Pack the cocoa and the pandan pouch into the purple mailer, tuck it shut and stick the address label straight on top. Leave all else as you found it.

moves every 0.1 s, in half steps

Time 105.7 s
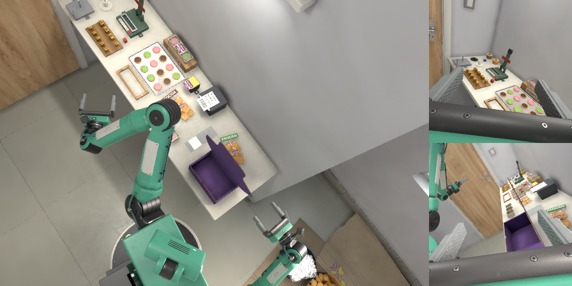C572 R603863285440507580577535554110e605930190 L425851402503507600600493497110e493787358

R500498497 L500498497
B499503500
B496509499
B491519498
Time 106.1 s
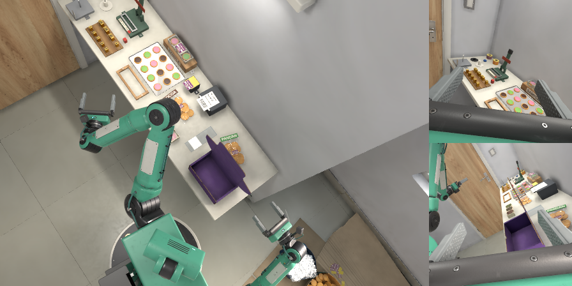C572 R602863286441506580577535554110e604929190 L424850403503507600600494497110e492787359

B486529497
L490502502 B483538496
B480545495
B477552495
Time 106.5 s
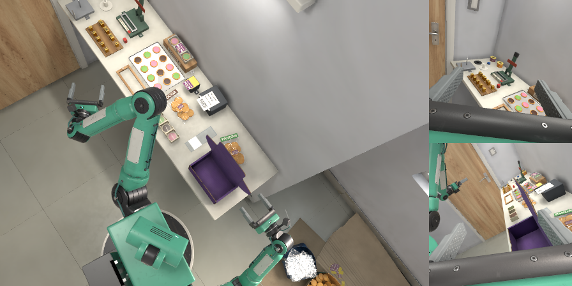C572 R587863296442506581577535553110e590929199 L410850415505508600600493496110e480787369

B474557494
R496498499 B473560494
B472563494
B471564494
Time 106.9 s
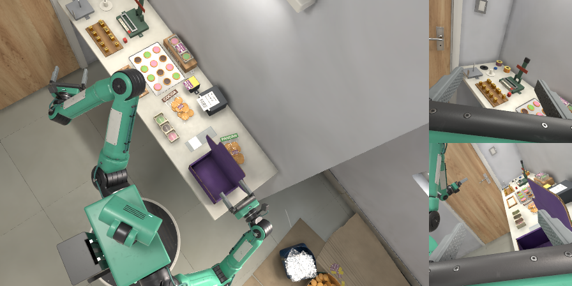C572 R565862311443507582578535552110e567929214 L391850434506508600600493494110e461787386

B472562493
B473559494
B475555494
B478549495
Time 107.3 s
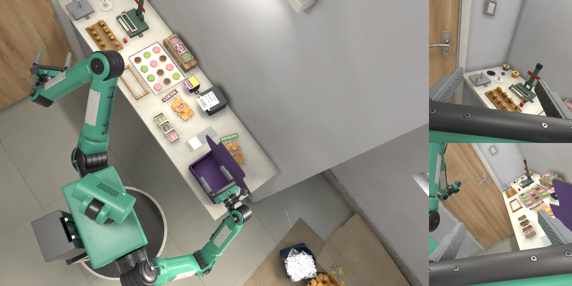C572 R547863325444507583579535550110e544930229 L375851450508508599599493493110e442787403

B481543496
B484536497
B488526497
B492516498
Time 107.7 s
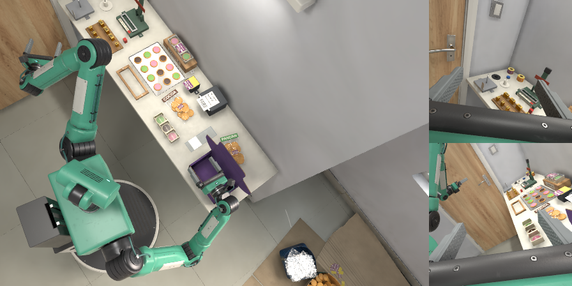C572 R533862335445507583580535549110e531930238 L363851462509508599599493491110e430787413

hold
hold
hold
hold
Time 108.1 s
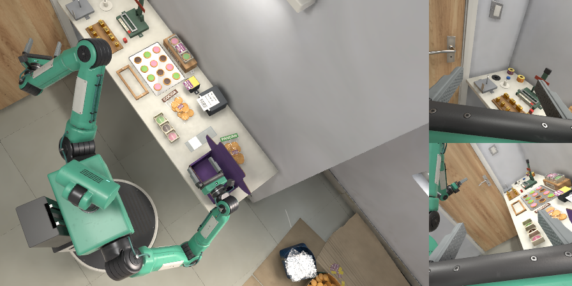C572 R534863334445506584580535549110e529930239 L363850461509507599599494491110e429787414

hold
hold
hold
hold
